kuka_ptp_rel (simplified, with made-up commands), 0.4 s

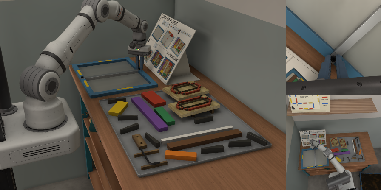R joints -36 54 64 0 62 168, 617 404 34, 0 0 -100, -74 67 0, 11. Torso joints 447. Base. Camera -35 -1199 692, 35 83 -43, 92 -39 -1

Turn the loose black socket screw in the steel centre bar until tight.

PTP_REL {A1 0.01, A2 0.13, A3 -0.08, A4 0.00, A5 -0.01, A6 0.03}
GRIP(25.6)
